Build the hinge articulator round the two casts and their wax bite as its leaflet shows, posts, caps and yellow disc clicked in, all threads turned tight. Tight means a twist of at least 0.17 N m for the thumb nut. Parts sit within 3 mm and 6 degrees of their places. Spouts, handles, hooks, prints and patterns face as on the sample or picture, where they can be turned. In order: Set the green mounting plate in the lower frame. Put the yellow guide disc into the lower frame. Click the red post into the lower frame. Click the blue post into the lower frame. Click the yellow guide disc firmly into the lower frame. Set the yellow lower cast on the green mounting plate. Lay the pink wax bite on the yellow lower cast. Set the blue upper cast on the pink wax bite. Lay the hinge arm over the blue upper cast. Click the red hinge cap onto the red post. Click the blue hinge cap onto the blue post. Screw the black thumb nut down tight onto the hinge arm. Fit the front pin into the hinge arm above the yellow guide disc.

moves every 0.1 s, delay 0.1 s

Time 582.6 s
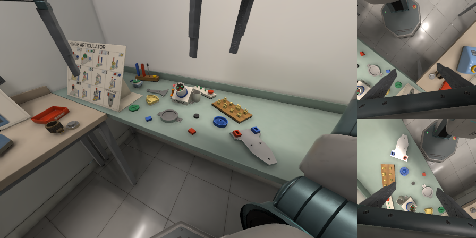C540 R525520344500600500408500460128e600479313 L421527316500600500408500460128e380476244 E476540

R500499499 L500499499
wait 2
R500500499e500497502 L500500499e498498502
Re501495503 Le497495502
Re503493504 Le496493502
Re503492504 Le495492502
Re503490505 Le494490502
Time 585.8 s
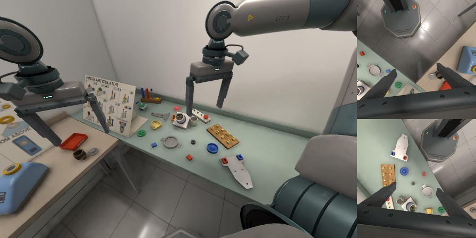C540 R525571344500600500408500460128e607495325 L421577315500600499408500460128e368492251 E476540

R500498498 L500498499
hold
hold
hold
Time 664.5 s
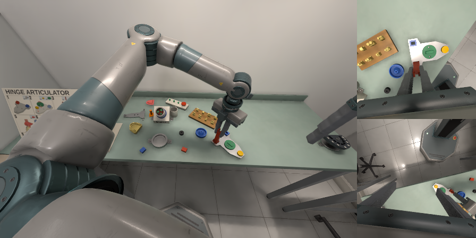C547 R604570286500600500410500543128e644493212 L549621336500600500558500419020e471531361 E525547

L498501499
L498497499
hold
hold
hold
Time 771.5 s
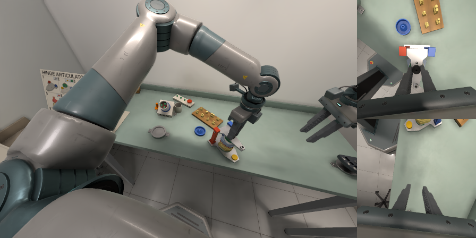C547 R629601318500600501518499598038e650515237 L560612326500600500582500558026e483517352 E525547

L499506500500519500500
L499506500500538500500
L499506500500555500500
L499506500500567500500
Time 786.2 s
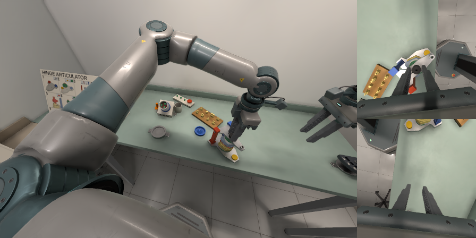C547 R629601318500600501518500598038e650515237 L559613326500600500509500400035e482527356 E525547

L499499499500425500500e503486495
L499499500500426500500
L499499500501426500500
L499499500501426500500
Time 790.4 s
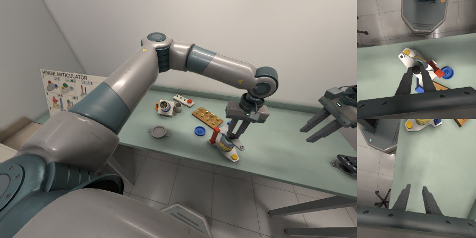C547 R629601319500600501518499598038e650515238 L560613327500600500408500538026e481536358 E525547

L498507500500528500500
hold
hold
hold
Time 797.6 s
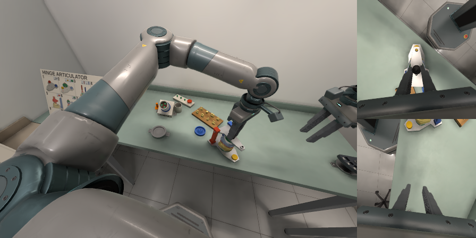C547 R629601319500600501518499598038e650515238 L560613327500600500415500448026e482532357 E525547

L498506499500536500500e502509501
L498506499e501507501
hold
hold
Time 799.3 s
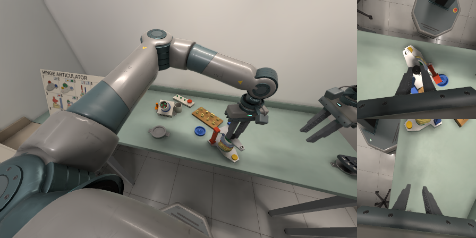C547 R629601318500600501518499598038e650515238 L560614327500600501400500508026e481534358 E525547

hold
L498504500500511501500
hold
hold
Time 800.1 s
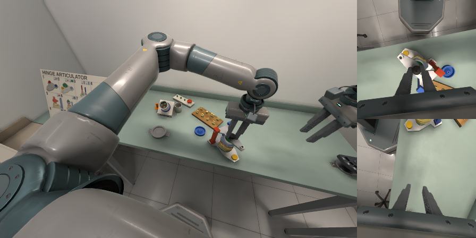C547 R629601319500600501518499598038e650515238 L560614327500600500407500537026e481536358 E525547

L498504499500536500500e500506501
L498503499
L498503500500510500500
hold
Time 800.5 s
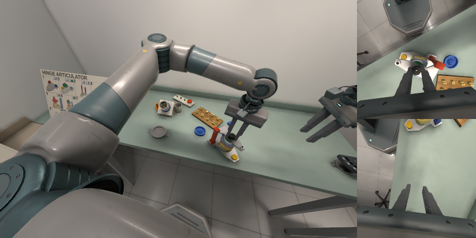C547 R629601318500600501518499598038e650515238 L560614327500600500418500558025e481536358 E525547

hold
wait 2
L498501500
L498499500500502500512
hold
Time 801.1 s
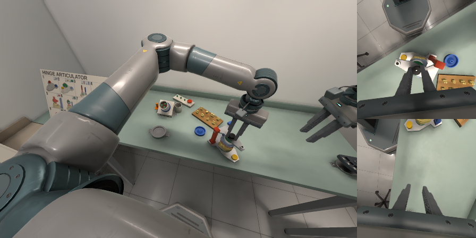C547 R629601318500600501518499598038e650515238 L560614327500600500419500558025e481536358 E525547

hold
hold
L499497499
L499490499
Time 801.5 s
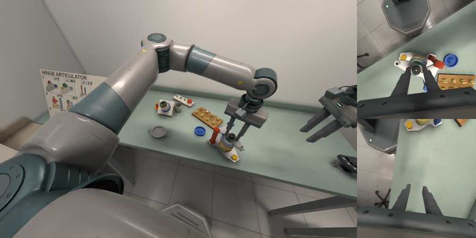C547 R629601318500600501518500598038e650515237 L559614327500600500420500559037e481536358 E525547

L497482501
L484475511501499499500
L470472524502497499500
L455475535502495498500
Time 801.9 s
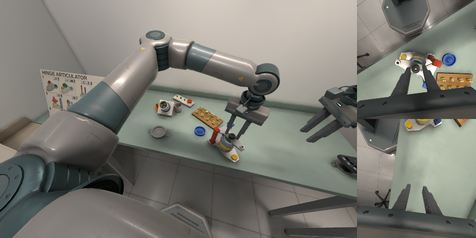C547 R629601318500600501518499598038e650515237 L556607330501600501419500559037e476532359 E525547

L447481542502494498500e436491512
L443486545503494498500e433495510
L442489547503494498500e434496506
L442492547503493499500
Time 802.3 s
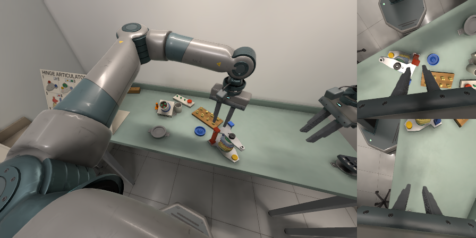C547 R629601318500600501518500598038e650515237 L541602342503600503416501554037e455530362 E525547

L441493547504492499500
L441494547504492499500
L441494547504492498500
L441495547504492498500e436504491
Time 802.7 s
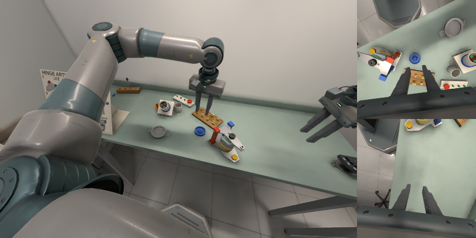C547 R629601318500600501518500598038e650515237 L523600357504600507412500547037e433531362 E525547

L441495548505492498500
L441496548505491499500
L441496547505491499500
L441497548505491499500
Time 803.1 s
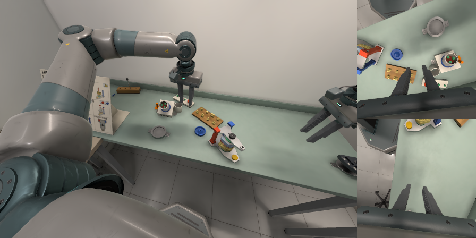C547 R629601318500600501518499598038e651515237 L504599373506599513408500538037e413533358 E525547

L441497548505491499500
L441498548506491499500e456508482
L441498547506491499500e460508482
L441498547506490499500e464506482
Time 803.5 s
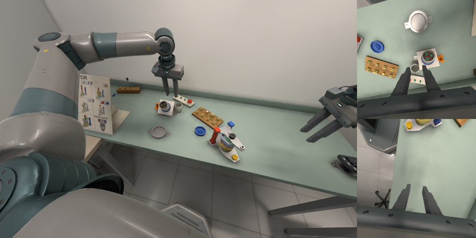C547 R629601318500600501518500598038e651515237 L483598391506598519404500528037e398536352 E525547

L441498547506490499500
L441498548506491499500
L441499548506491499500
L441499548506491500500
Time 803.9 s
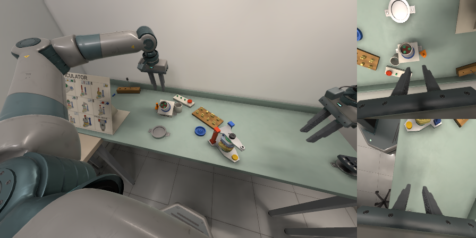C547 R629601318500600501518500598038e651515237 L467598405505597525402500519037e388538346 E525547

L441500547505491500500
L441500547505491500500e487504491
L441500547505491500500
L441500547506492500500
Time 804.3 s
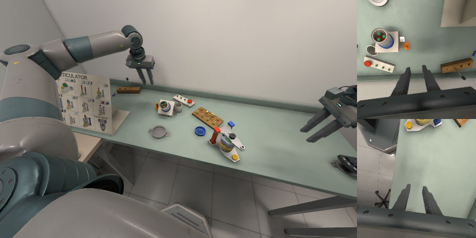C547 R629601318500600501518500598038e651515237 L448598420503595530400500509037e382540343 E525547

L441500547506492500500
L441501547506492500500
L442502547505493501500
L442504547505493501500
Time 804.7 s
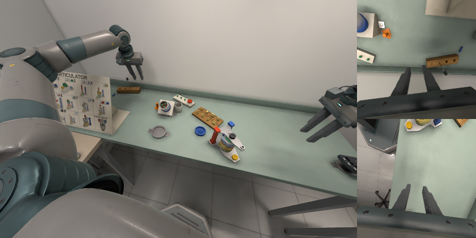C547 R629601318500600501518499598038e651515237 L429599436501594535400501500037e381542342 E525547

L443505546505494501500
L445508544504494501500
L451510539504495501500e519502515
L465513528e516504512
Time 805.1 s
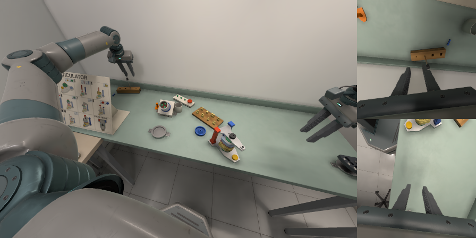C547 R629601318500600501518499598038e651515237 L410601451498592538400500494037e385544345 E525547

L480514517
L491510507
L497505502501499500500
hold
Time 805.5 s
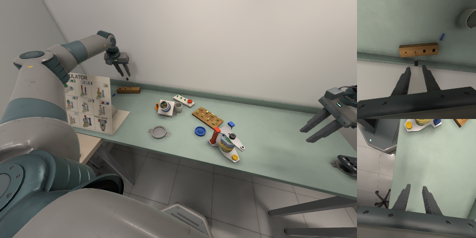C547 R629601318500600500518500598038e651515237 L403606457497592540400500491037e387546346 E525547

hold
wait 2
L501498498
L501501498
L502505498
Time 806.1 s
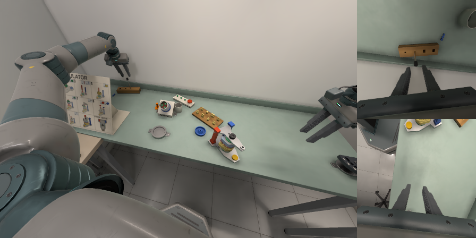C547 R629601318500600500518500598038e651515237 L403607457496591540400500491037e387546346 E525547

L502511498
L501516498
L500517498
L500514499
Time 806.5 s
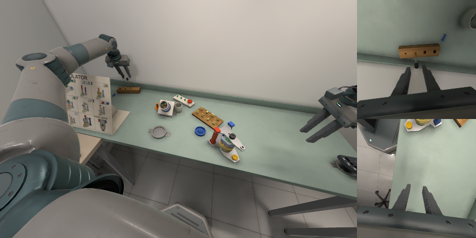C547 R629601318500600500518500598038e651515237 L403611457496591540400500491037e386548346 E525547

L501509499
hold
L501501498
hold
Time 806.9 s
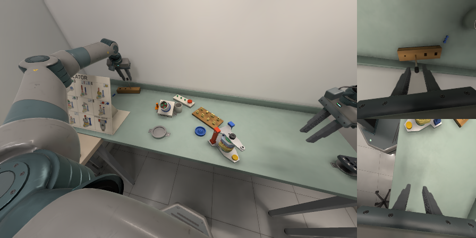C547 R629601318500600500518500598038e651515237 L404614457496591540400500491037e386549346 E525547

L500498498500500500463
hold
hold
hold
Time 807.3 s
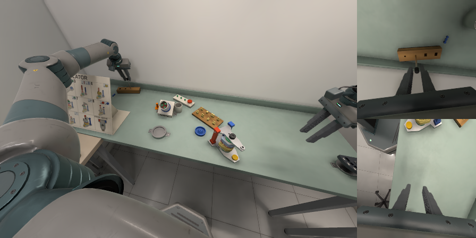C547 R629601318500600500518500598038e651515237 L403614457496592540400500491013e386549346 E525547

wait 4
L502498498
hold
hold
hold
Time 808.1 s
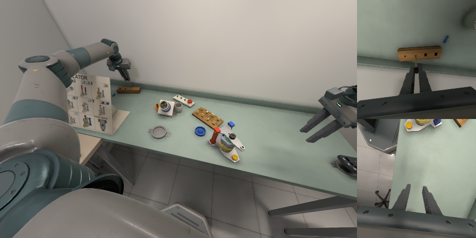C547 R629601318500600500518500598038e651515237 L404614457496592540400500491013e386549346 E525547

L501490498
L501479498501500500500
L501462498
L504450495
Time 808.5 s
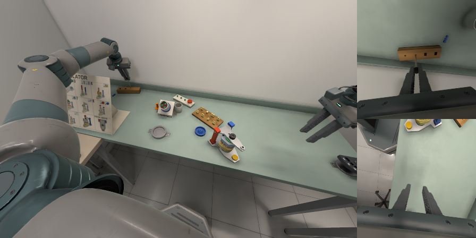C547 R629601318500600500518500598038e651515237 L404611457496591541400500491013e386547346 E525547

L518449483
L533457469
L546467458
L552475453e489490491
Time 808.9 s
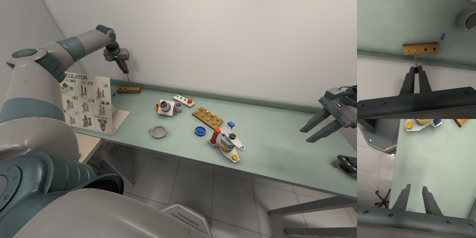C547 R629601318500600500518500598038e651515237 L412595450496591541400500490013e382542343 E525547

L555481450e492489492
L557484449e497490496
L557486448
L557487448
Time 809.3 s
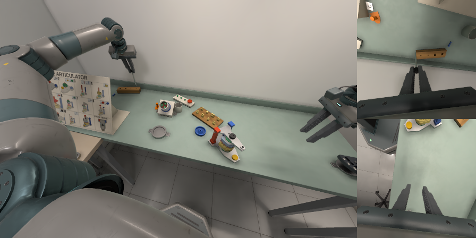C547 R629601318500600500518500598038e651515237 L427590436496591542400500490013e379539340 E525547

L557488448
L557489448
L557489448
L557490448
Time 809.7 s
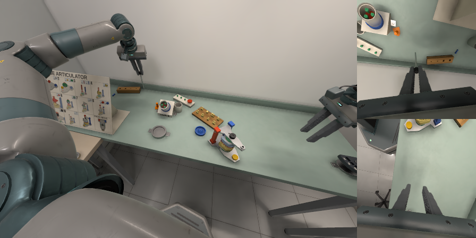C547 R629600318500600500518500598038e651515237 L445586420496591542400500490013e381536341 E525547

L558491448e524486515
L558491448e529483517
L558491448e533481518
L557491449e537482519
